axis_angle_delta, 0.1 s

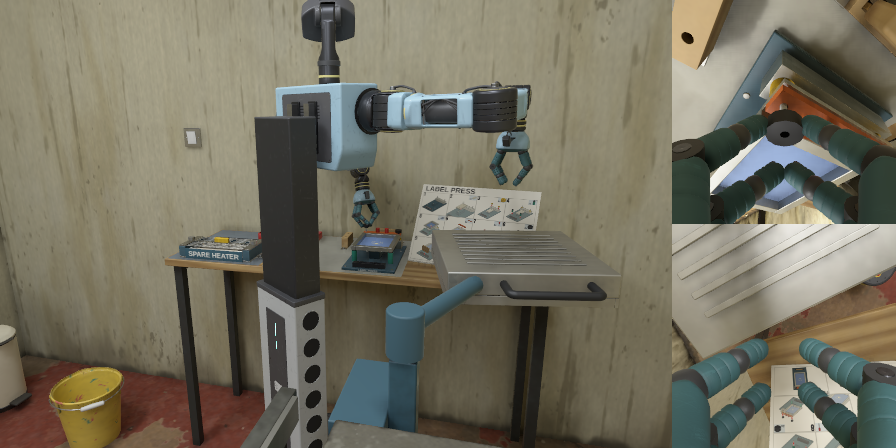R 387 -385 1216, 0 0 -100, -35 94 0, 21, tips 19 -18 131, 19 18 131, -19 18 131, -19 -18 131. L 420 253 965, -11 -34 -94, 94 -33 1, 20, tips 19 18 131, 19 -18 130, -19 -7 126, -19 8 127. Base. Camera -789 -1119 1426, 59 77 -25, 79 -61 -2

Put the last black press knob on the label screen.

right position: 0.0 0.0 0.0; gripper: 2.0; thumb: 0.0 0.1 0.0; index: 0.0 0.0 0.0; middle: 0.0 0.0 0.0; ring: 0.0 0.1 0.0
left position: 0.0 0.0 -0.4; rotation: 0.55 -0.70 -0.44 0.1; gripper: 0.5; thumb: 0.0 -0.8 -0.3; index: 0.0 1.4 -0.6; middle: 0.0 0.1 0.0; ring: 0.0 -0.1 0.0
base: 0.0 0.0 0.0
